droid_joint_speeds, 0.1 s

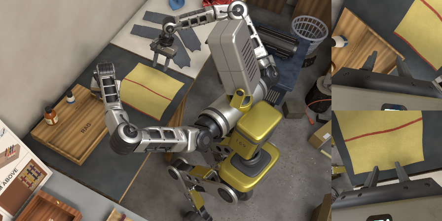R joints 127 12 -126 83 -34 63 -59, 460 0 875, -8 28 -96, 96 27 0, 45. L joints -39 123 47 98 113 -79 -17, 462 317 911, 18 -6 -98, -74 -67 -9, 53. Torso joints 227. Base. Camera -266 809 2052, 37 -45 -82, -71 -70 6

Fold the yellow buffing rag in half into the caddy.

[0.00, 0.00, 0.00, 0.00, 0.00, 0.00, 0.00, 0.59, -0.04, 0.27, 0.09, 0.29, 0.15, -0.08, -0.17, 0.56, 0.000, 0.000, 0.000, 0.00]
